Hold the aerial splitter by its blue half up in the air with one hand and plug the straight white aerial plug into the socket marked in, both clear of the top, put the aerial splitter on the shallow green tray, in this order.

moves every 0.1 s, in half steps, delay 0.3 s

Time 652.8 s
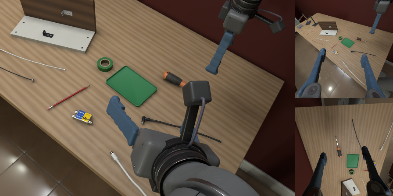C554 R568632384500600500450500413124e643573420 L512599312488561578596528492124e508622207

hold
Le502488486
Le506468465
Le512448445
Le518436436
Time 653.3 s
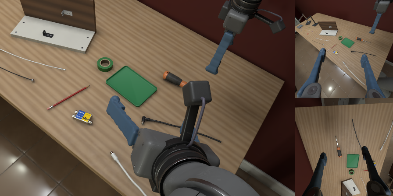C554 R568632384500600500450500413124e643573420 L512599312488561578596529492124e508622207

Le520432435
R498502500500502500460 L498500498500502500460e521436441
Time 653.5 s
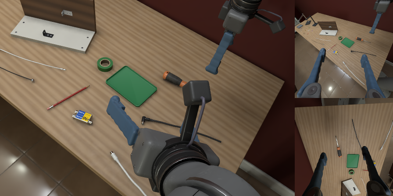C554 R568632384500600500450500413124e643573420 L512599312488561578596528492124e508620205

R490504498496508501460 L491504494498502502460e518452457
R482510497493514503460 L479510490493504503460
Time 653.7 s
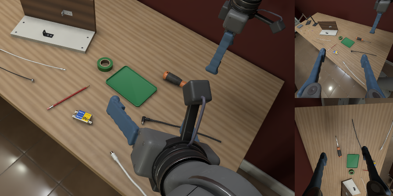C554 R568632384500600500450500413124e643573420 L512599312488561578596529492124e509615200

R471514493489522504471 L468516484489506504460
R463520491487530506500 L459522478485508503461
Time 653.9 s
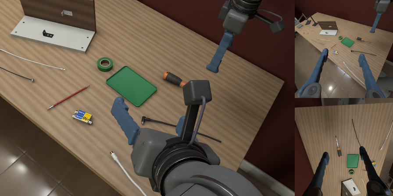C554 R567632384500600500450500413095e643573420 L512599311488561578595529492095e511610195

R455522490482536507500 L451528469481510505500
R449526489480540509500 L444536459479512504500
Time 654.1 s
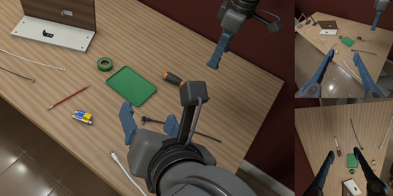C554 R566632384500600499448499415069e642574420 L511599311488562577595529491069e512607193

R445528488480544511500 L442542449479512506500
R443528488480544511500 L441548443483512505500
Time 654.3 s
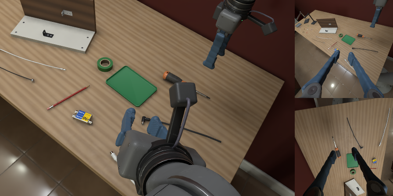C554 R564633383498600496442495419056e641576420 L508601310489565575595530488031e512606192

R443528488478546510500 L446554439487510502500
R443528488478546510500 L451560446494508499500
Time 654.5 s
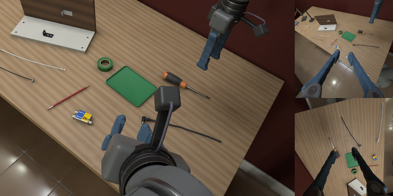C554 R560635383496600491434490426056e640580420 L504603307490569572594530484030e513605190

R443528488478546510500 L453568467501508496500
R443528488480544511500 L457576492507506493500
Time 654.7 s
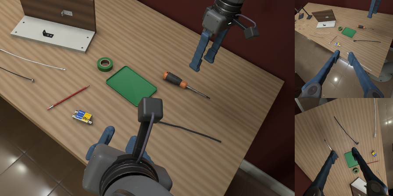C554 R556638382491599487426485435056e639584421 L500607303492572569593531479030e515603187

R443528490480544511500 L459580515514506490500
R443528490478544510500 L465586526518502489500
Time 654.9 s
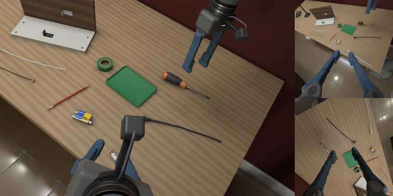C554 R551640381487598482419479445056e638588421 L495611298494574567592530475030e519598182

R443528488478546510500 L470586533522500490500
R443528490478546510500 L473588536522496492500
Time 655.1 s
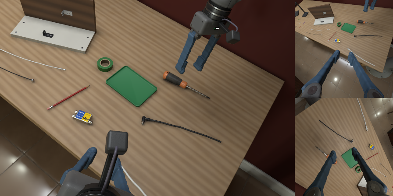C554 R546643380481596478412473460056e637592421 L491618297497573568592528473030e523594178

R441526489480546511500 L477590537522494492500
R443526490480546511500 L481590535524490492500
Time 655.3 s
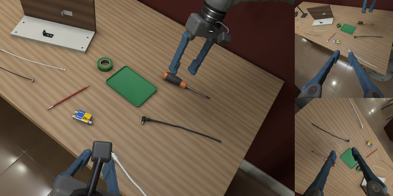C554 R542644379477594476410470469056e636596420 L489623299500570571593527473030e523594178

R443526490478544510500 L486592534524488492500
R443528490478544510500e492564486 L490592535523486494500
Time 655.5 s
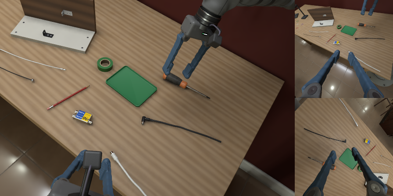C554 R537647378470592473407466486056e635600420 L486632302502565576594526476030e523595178

R443528490478544510500 L494590533523482494500
R443528490480546511500 L499588530525480494500
